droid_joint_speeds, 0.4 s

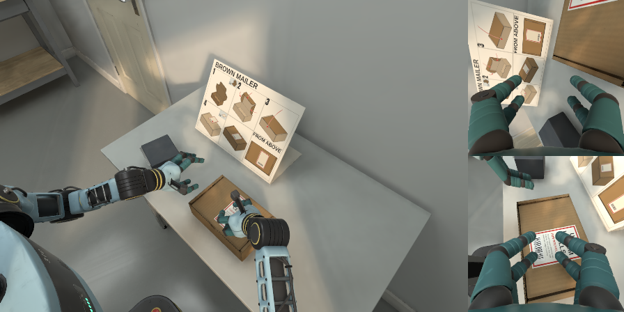R joints 50 43 -54 103 88 -64 56, 498 -48 125, 13 69 -71, 98 -19 0, 28, tips 19 -22 131, 19 22 131, -19 23 131, -19 -22 131. L joints 16 26 -35 132 -4 -87 53, 511 138 146, 82 0 -57, -56 -18 -81, 72, tips 19 44 131, 19 -44 131, -19 -44 131, -19 44 131. Torso joints 647. Base. Camera 259 -343 852, 42 47 -77, 71 -71 -5

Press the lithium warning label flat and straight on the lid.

[-0.16, 0.65, 0.20, 0.24, 0.19, 0.22, 0.14, 0.73, 0.000, 0.000, 0.000, 0.000, 0.000, 0.000, 0.000, -0.003, 0.000, 0.000, 0.000, 0.000, 0.01, 0.00, 0.01, 0.00, 0.01, 0.00, 0.00, 0.36, 0.000, 0.000, 0.000, 0.000, 0.000, 0.000, 0.000, 0.000, 0.000, 0.000, 0.000, 0.000, -0.003, 0.000, 0.000, 0.000]
